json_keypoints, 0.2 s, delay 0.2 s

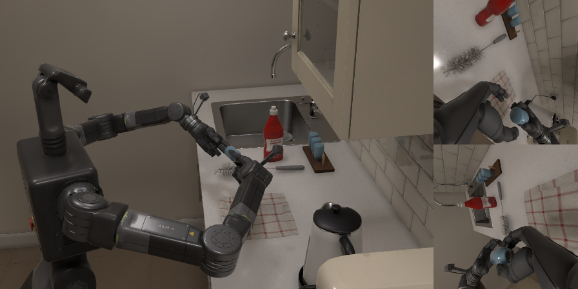R 543 16 1100, -14 98 15, 56 21 -80, 31, tips 15 23 124, 24 69 125, 6 68 126, -10 43 56, -22 42 51. L 543 96 1100, 0 -100 0, -64 0 77, 65, tips 15 -7 124, 24 -87 126, 6 -86 126, -10 -40 66, -21 -39 60. Base. Camera -117 -1293 1875, 37 81 -45, 90 -43 -4
{"right": {"points": [559.9, -101.5, 1081.5, 528.5, 10.6, 1120.2, 557.1, 21.1, 1079.3], "thumb": [14.9, 22.6, 124.1], "index": [24.0, 69.2, 125.4], "middle": [5.6, 68.0, 125.6], "ring": [-10.0, 43.1, 55.6], "little": [-21.7, 41.5, 50.8]}, "left": {"points": [543.2, 215.8, 1099.9, 515.7, 95.9, 1132.2, 569.9, 95.8, 1067.2], "thumb": [15.4, -6.8, 124.3], "index": [24.1, -86.6, 125.6], "middle": [6.5, -86.2, 125.7], "ring": [-9.6, -40.5, 65.9], "little": [-21.4, -39.0, 59.8]}, "base": [0.0, 0.0, 0.000]}

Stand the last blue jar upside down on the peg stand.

{"right": {"points": [560.8, -101.2, 1081.1, 533.7, 12.5, 1113.9, 553.9, 19.9, 1084.9], "thumb": [16.4, 38.6, 120.4], "index": [22.6, 60.0, 123.2], "middle": [6.0, 60.1, 122.3], "ring": [-10.2, 43.4, 55.4], "little": [-21.3, 41.5, 50.8]}, "left": {"points": [544.1, 216.2, 1099.6, 516.6, 96.1, 1131.7, 570.7, 96.2, 1066.7], "thumb": [15.5, -6.4, 124.3], "index": [24.1, -86.8, 125.6], "middle": [6.4, -86.3, 125.7], "ring": [-9.6, -40.4, 65.6], "little": [-21.2, -39.0, 59.9]}, "base": [37.5, 88.9, -0.246]}
